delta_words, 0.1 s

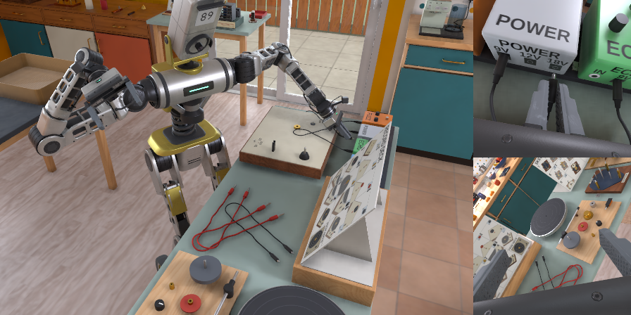R -322 515 945, 52 43 -74, -84 43 -34, 110. L 457 891 1419, 65 71 -27, -38 0 -93, 11. Base. Camera 948, -1 58 82, 100 1 0

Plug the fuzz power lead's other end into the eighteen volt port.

R right 0 L down 6 tipaway 0 close 11 B500500500
